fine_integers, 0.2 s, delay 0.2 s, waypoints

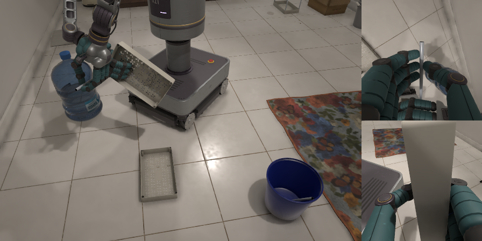R 516 35 540, -23 85 -48, 94 32 11, 0, tips 0 -19 231, 37 4 228, 0 6 229, -37 10 230. L 751 3 583, 28 -36 -89, 20 -88 42, 6, tips 0 17 232, 37 -17 233, 0 -17 233, -37 -18 234. Camera 1332 999 1291, -59 -44 -68, -58 81 -2
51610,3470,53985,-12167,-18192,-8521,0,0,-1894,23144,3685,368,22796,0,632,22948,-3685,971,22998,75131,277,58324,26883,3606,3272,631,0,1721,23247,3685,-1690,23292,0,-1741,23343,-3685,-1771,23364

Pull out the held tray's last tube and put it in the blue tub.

51316,3441,53844,-12454,-17932,-8670,0,0,-999,23046,3685,416,22869,0,307,22837,-3685,241,22891,75695,2449,58111,26656,5239,3334,0,0,77,22566,3685,-826,22974,0,-776,22971,-3685,-792,22981
